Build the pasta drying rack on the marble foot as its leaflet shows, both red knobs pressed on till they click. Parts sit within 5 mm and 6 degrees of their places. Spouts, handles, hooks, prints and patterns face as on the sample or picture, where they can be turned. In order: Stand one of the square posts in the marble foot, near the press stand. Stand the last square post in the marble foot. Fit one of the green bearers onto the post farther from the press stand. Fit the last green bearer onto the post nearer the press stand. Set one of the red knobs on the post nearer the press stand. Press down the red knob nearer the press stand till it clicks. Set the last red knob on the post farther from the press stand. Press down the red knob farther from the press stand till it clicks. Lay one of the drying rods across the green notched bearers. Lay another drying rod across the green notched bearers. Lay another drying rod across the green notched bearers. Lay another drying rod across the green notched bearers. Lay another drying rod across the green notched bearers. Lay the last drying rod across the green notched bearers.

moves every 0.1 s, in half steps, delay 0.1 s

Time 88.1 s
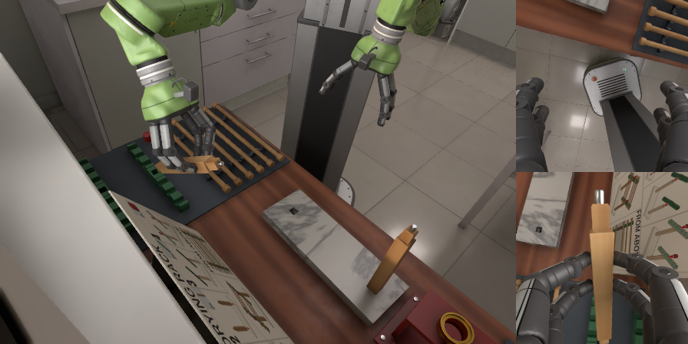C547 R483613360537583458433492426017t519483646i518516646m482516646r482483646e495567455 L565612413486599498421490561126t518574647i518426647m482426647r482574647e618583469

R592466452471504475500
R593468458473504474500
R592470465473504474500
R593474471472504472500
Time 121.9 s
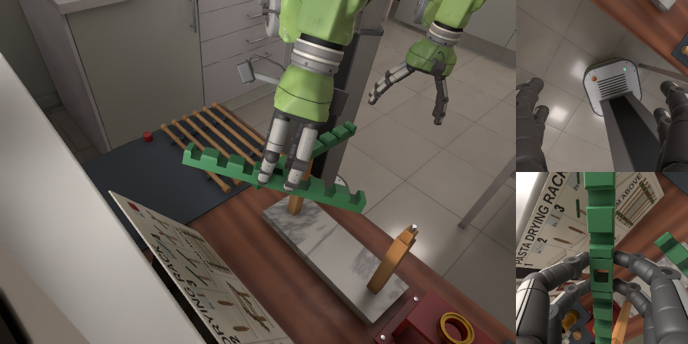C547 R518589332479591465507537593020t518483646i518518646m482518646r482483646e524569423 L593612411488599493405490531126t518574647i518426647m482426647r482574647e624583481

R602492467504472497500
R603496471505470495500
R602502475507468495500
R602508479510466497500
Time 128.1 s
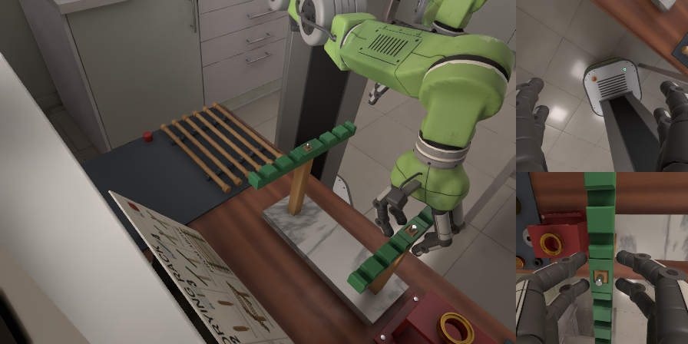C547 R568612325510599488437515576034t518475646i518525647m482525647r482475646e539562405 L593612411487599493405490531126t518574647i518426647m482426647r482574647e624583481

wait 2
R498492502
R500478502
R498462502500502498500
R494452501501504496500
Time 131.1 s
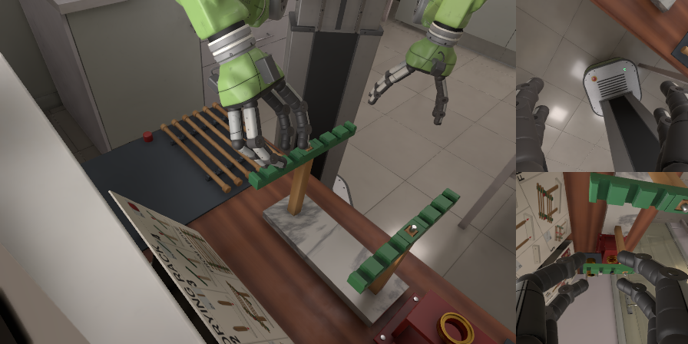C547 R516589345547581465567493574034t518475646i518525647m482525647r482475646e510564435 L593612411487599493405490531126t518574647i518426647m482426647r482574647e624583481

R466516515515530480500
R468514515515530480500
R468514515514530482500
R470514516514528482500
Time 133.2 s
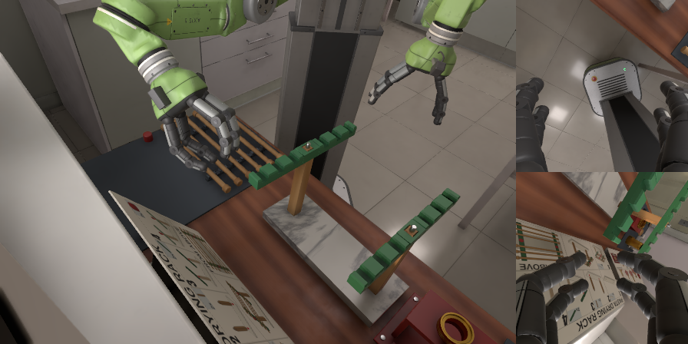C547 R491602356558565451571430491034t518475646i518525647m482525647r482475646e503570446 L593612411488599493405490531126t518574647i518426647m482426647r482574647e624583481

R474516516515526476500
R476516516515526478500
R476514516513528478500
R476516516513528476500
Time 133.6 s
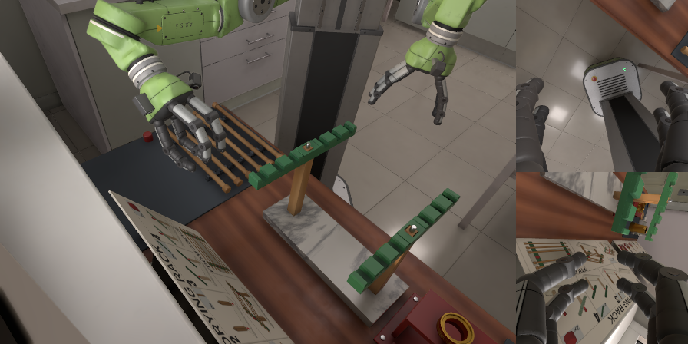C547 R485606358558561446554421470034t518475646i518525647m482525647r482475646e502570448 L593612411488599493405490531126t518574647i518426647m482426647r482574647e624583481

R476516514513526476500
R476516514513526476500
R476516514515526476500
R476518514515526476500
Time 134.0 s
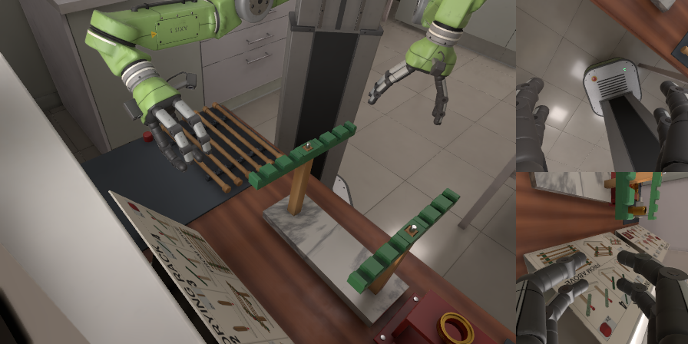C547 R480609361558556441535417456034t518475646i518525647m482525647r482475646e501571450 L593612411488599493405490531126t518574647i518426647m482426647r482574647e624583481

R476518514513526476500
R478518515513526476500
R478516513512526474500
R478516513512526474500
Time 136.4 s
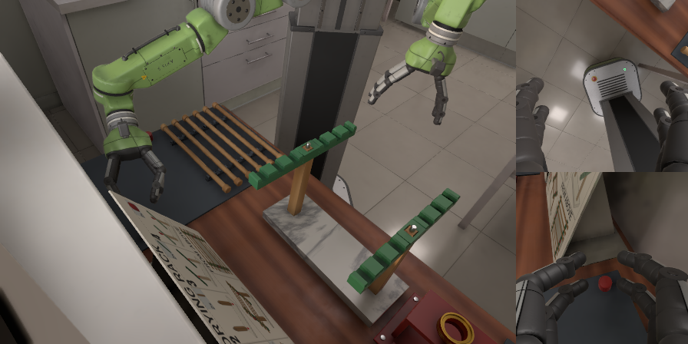C547 R452641359530554421407497462034t518475646i518525647m482525647r482475646e491575447 L593612411488599493405490531126t518574647i518426647m482426647r482574647e624583481

R501516490504504499500
R502506498
hold
hold
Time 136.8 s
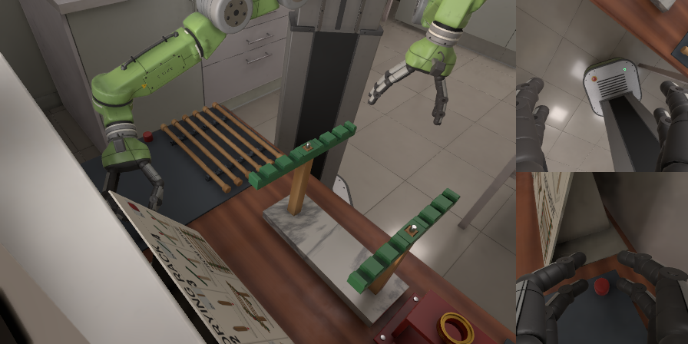C547 R451645356528557423406500466034t518475646i518525647m482525647r482475646e490575445 L593612411488599493405490531126t518574647i518426647m482426647r482574647e624583481

hold
hold
R504498501
hold
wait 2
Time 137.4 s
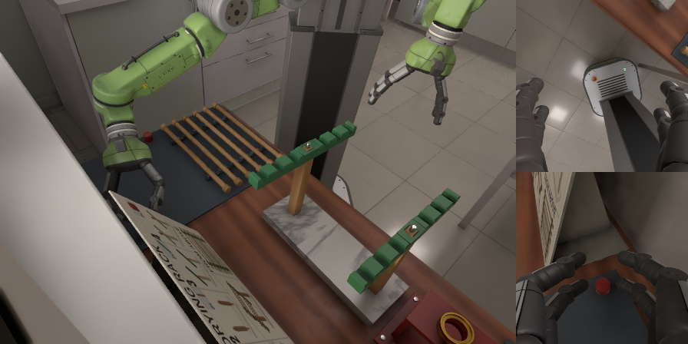C547 R451645356528557423406500466034t518475646i518525647m482525647r482475646e490575445 L593612411488599493405490531126t518574647i518426647m482426647r482574647e624583481

R504506497
R505516493e499516496
R507528489
R504534487
R503534490
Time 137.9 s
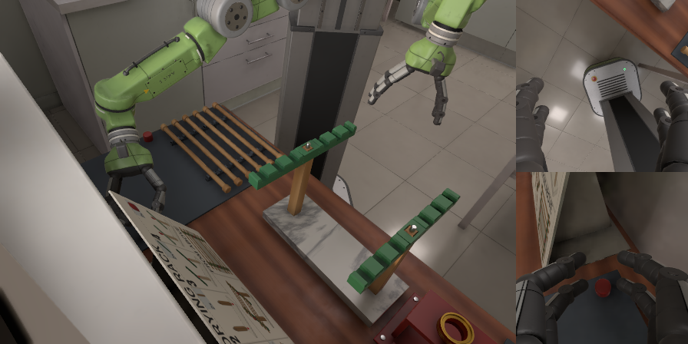C547 R452648354528557423406500466034t518475646i518525647m482525647r482475646e490578444 L593612411487599493405490531126t518574647i518426647m482426647r482574647e624583481

R503532495
R504524501
R502518502
hold
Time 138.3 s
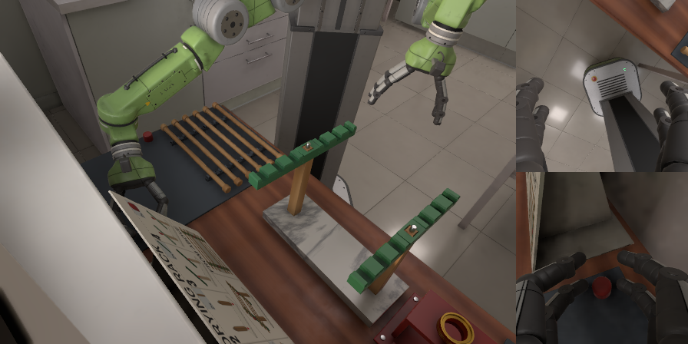C547 R452655353528557423406500466034t518475646i518525647m482525647r482475646e488581442 L593612411488599493405490531126t518574647i518426647m482426647r482574647e624583481

hold
R502498502
hold
Rt500502500i500497500m500497500r500502500
Rt500504500i500495500m500495500r500504500
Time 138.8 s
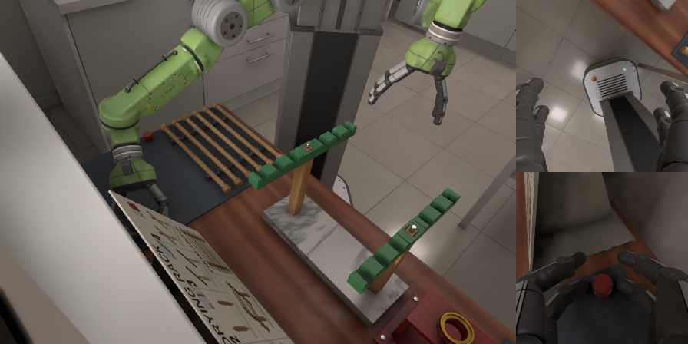C547 R453657353528557423406500466034t518475646i518525647m482525647r482475646e488582442 L593612411488599493405490531126t518574647i518426647m482426647r482574647e624583481

Rt500504500i500495500m500495500
Rt500504500i500495500m500495500r500504500
Rt500504500i500495500m500495500r500504500
Rt500504500r500504500
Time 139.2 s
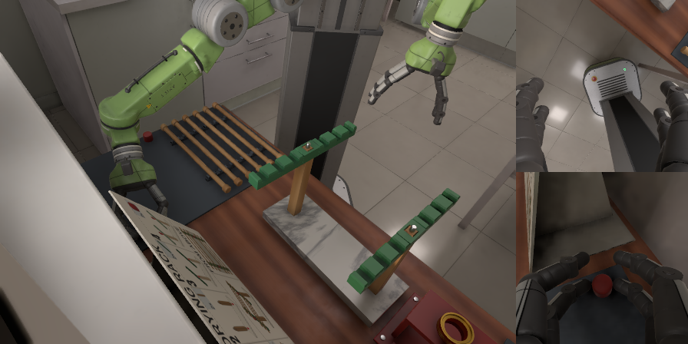C547 R453657353528557423406500466025t518480646i518520647m482520647r482479646e488582442 L593612411488599493405490531126t518574647i518426647m482426647r482574647e624583481

Rt500501499i500496498m500496498r500503499
Rt500506497i500489495m500487495r500512496
Rt500511495i500482492m500480491r500519492
Rt500512495i500482492m500478490r500522490
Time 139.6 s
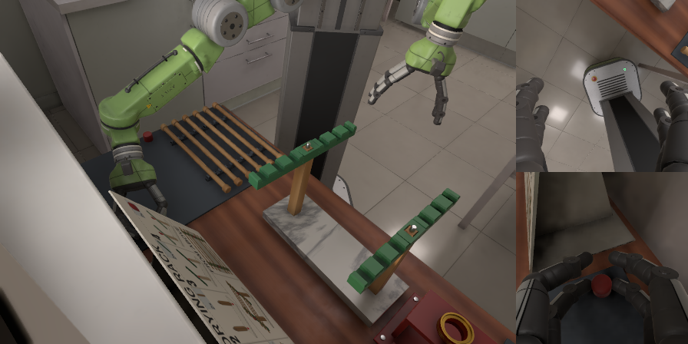C547 R453657353528557423406500466014t518484645i518513645m482518646r482480646e488582442 L593612411488599493405490531126t518574647i518426647m482426647r482574647e624583481

Rt500508497m500478490r500523490
Rt500502499i500497499m500483493r500517493
Rt500495502i500507503m500493498r500507498
R500496502t500491503i500512504m500497499r500503499
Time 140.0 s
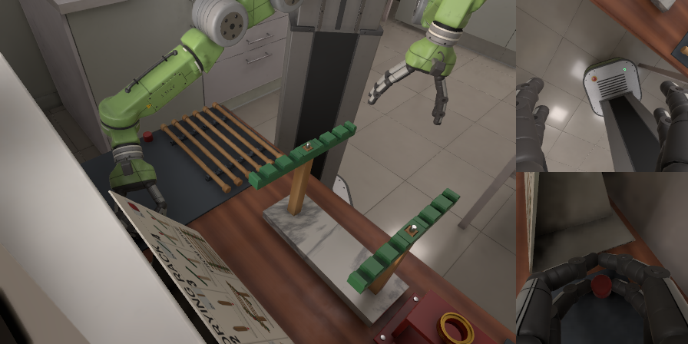C547 R453657353528557423406500466000t518491642i518503641m482517646r482481646e488582442 L593612411488599493405490531126t518574647i518426647m482426647r482574647e624583481

R500484502t500493503i500510504e507502505
R501470504t500500501i500501500m500491497r500509497e514504512
R500458516492502497500t500509497i500489496m500483494r500517494e522514525
R500446530481502493500t500514494i500480491m500475489r500525490
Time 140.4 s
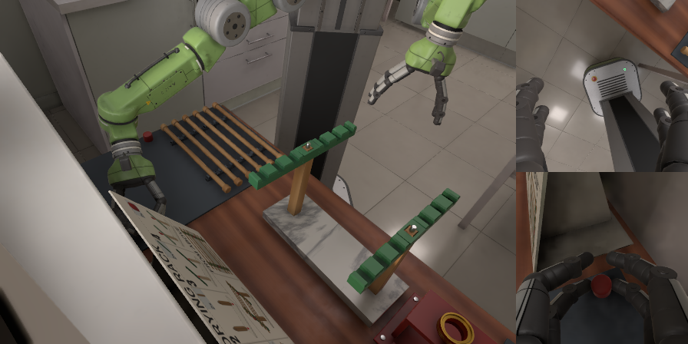C547 R452652353528557422406500466010t518485645i518511644m482517646r482480646e489582443 L593612411488599493405490531126t518574647i518426647m482426647r482574647e624583481

R504432542472500490500t500510495i500486493m500477490r500523490
R508416543466498489500t500492504i500513506m500500501r500502501
R516406538466494489500i500514506r500503501
R522400527470490486500m500500501
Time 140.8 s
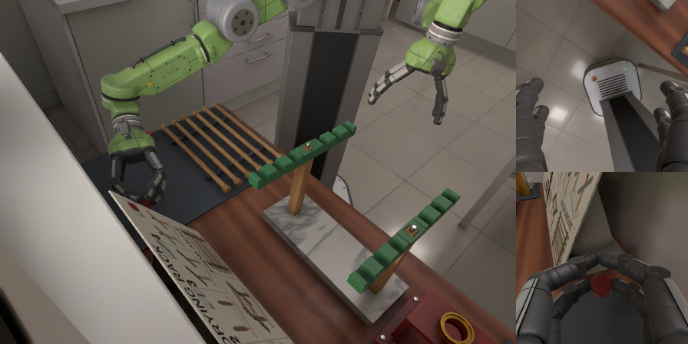C547 R453637361531538413406500467004t518488645i518508644m482518647r482480647e494583451 L593612411488599493405490531126t518574647i518426647m482426647r482574647e624583481

R534400513475484483500r500505500
R542400500481478482500
R553406488491472481500m500497499r500505499
R560416479499468482500m500496499
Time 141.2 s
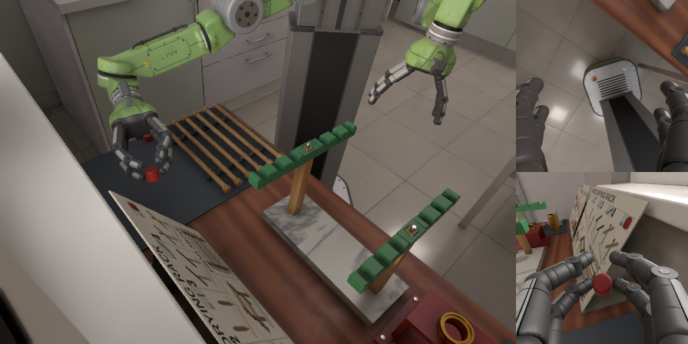C547 R461616363544521413411504456017t518483647i518516647m482520648r482481648e497579454 L593612411488599493405490531126t518574647i518426647m482426647r482574647e624583481

R566426470508466483500m500495498r500505498
R572438464514466486500r500506498
R577448457519468489500m500494498
R584454452521470493500r500506498
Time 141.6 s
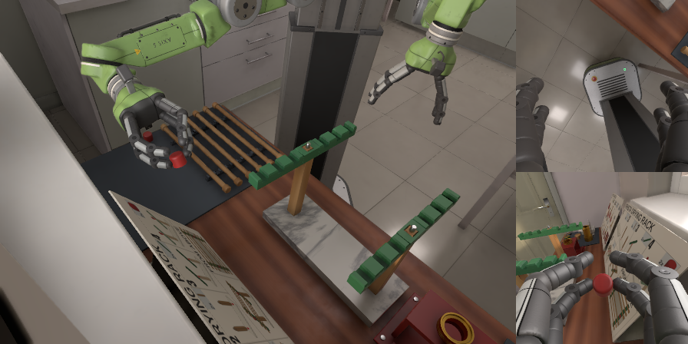C547 R476602356565521427424518437017t518483647i518516647m482519647r482482647e495573448 L593612411488599493405490531126t518574647i518426647m482426647r482574647e624583481

R588464451524474497500m500493498
R592470449524478501500
R594476450521482505500m500492498r500507497
R598482452519484507500
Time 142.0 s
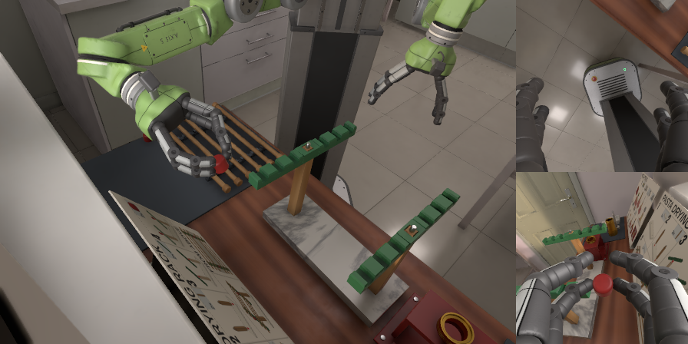C547 R492596347577529443436530429017t518483647i518516647m482519647r482482647e495567439 L593612411488599493405490531126t518574647i518426647m482426647r482574647e624583481

R601488455515486508500m500491497
R599490460514488510500
R600494462510492513500m500491497
R604498463506494513500m500491497r500508497
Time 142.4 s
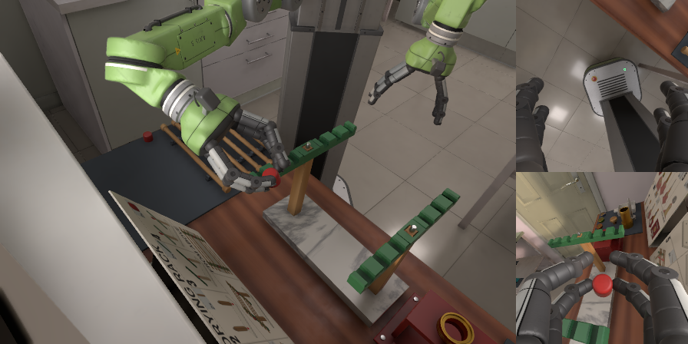C547 R516593336580542457442535426017t518483647i518516647m482519647r482482647e501564432 L593612411488599493405490531126t518574647i518426647m482426647r482574647e624583481

R604502467500494514500m500490497
R605502471496496517500r500509497
R605504473492496517500
R606504477490496518500m500490497
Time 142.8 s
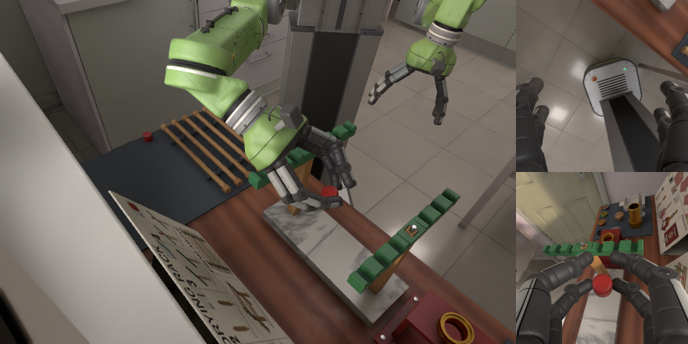C547 R538594329576551461442529424017t518483647i518516647m482518647r482482647e509564428 L593612411488599493405490531126t518574647i518426647m482426647r482574647e624583481

R606506481486498518500m500489497r500510497
R605504483482498519500
R593498487480498517500
R577496489480498513500m500489496r500511497
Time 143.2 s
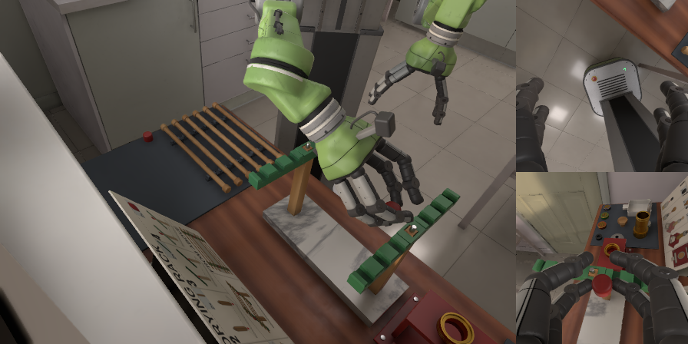C547 R560595324570557457441513421017t518483647i518516647m482518647r482482647e518565428 L593612411488599493405490531126t518574647i518426647m482426647r482574647e624583481

R548508497487498508500
R521518505494498503500m500488496
Rr500512496
R499504504
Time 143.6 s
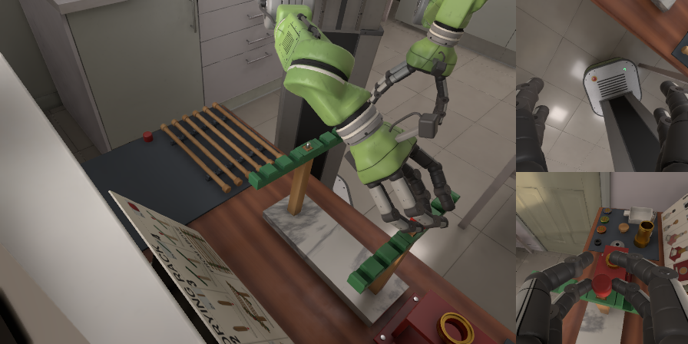C547 R569597323568557454442504419017t518483647i518516647m482518647r482481647e522567429 L593612411487599493405490531126t518574647i518426647m482426647r482574647e624583481

Rr500513496
Rm500488496
hold
Rr500514495
R498500502
Rm500487496
Rm500487495r500515495
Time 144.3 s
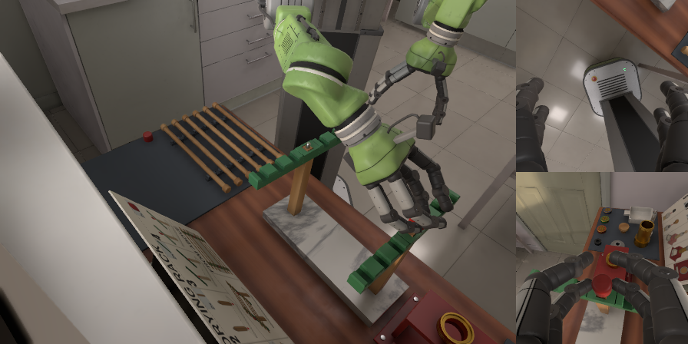C547 R569598323568557454442504419017t518483647i518516647m482518647r482482647e522568429 L593612411487599493405490531126t518574647i518426647m482426647r482574647e624583481

hold
hold
Rm500486495r500515494
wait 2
Rr500515494
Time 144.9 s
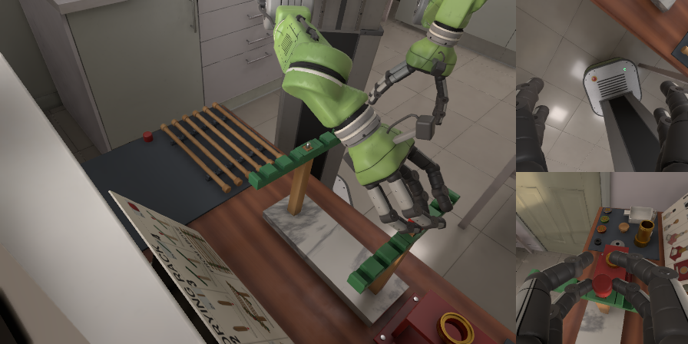C547 R569598323568557454442504419017t518483647i518516647m482518647r482482647e522568429 L593612411487599493405490531126t518574647i518426647m482426647r482574647e624583481

Rr500516494
Rm500485494
R501502504500500502500
R503510504
R503514504500500502500e502512500
R501514504m500484494e502518500 Le500500498
R501510504r500517494
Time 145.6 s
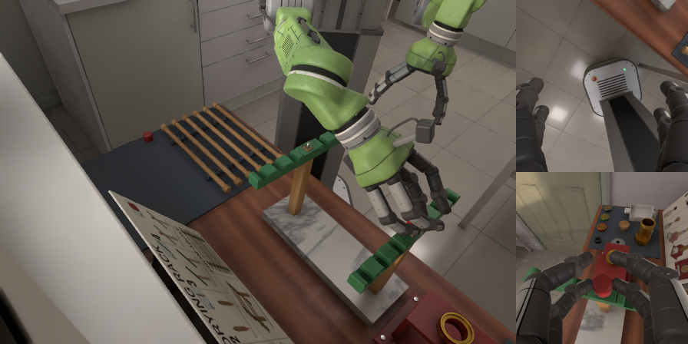C547 R569600324567558454442504419017t518483647i518516647m482518647r482482647e522569429 L593612411487599493405490531126t518574647i518426647m482426647r482574647e624583481

R500508502
R500508502
R503506504m500483494
R503504506
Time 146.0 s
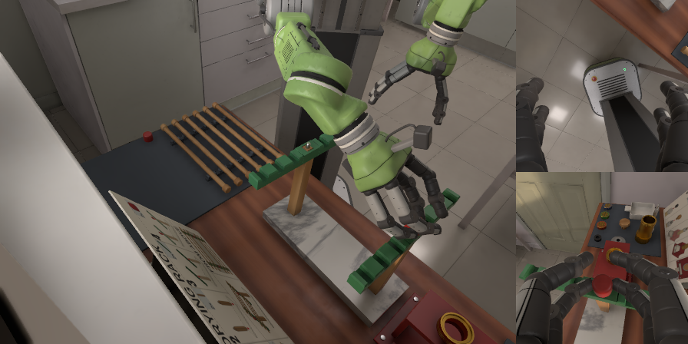C547 R570602324567558454442504419017t518483647i518516647m482518647r482482647e523571429 L593612411487599493405490531126t518574647i518426647m482426647r482574647e624583481

Rr500517493
Rm500483493
Rr500518493
Rm500482493
Rt500494500i500506500m500488494r500512494
Rt500489500i500511500m500494495r500505495
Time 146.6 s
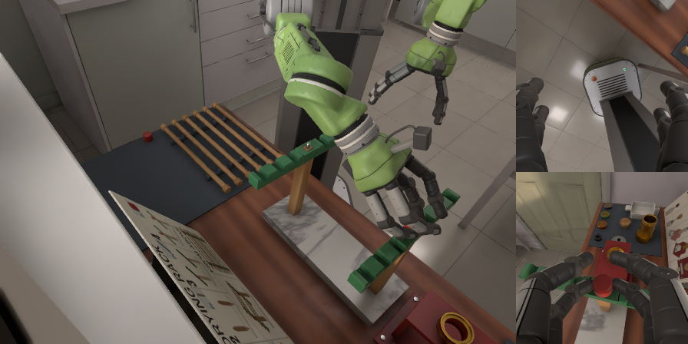C547 R570603324567558454442504419017t518483647i518516647m482518647r482483647e523571430 L593612411487599493405490531126t518574647i518426647m482426647r482574647e624583481

Rm500496495r500503496
Rt500495500m500497497r500502497
Rm500499498r500501498
Rm500500499r500500499
